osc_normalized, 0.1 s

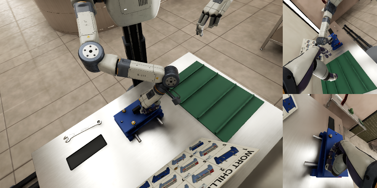R 549 -89 83, 0 0 -100, 2 -100 0, 5, tips 17 32 107, 19 59 109, 6 45 62, -10 42 56, -22 42 51. L 387 243 347, 0 0 -100, -37 93 0, 70, tips 15 -5 125, 24 -89 125, 6 -89 125, -10 -40 66, -22 -40 59. Base. Camera 898 -171 745, -57 9 -82, 29 95 -10

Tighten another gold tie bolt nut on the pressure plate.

[0.000, 0.000, 0.000, 0.000, -0.001, 0.028, 0.80, 0.000, -0.013, 0.006, -0.005, 0.013, 0.001, 0.000, 0.000, 0.000, 0.000, 0.000, 0.000, 0.000, 0.000, 0.000, 0.000, 0.000, 0.000, 0.000, 0.000, 0.000, -0.46, 0.000, 0.000, 0.000, 0.000, 0.000, 0.000, 0.000, 0.000, 0.000, 0.000, 0.000, 0.000, 0.000, 0.000, 0.000, 0.000, 0.000, 0.000]
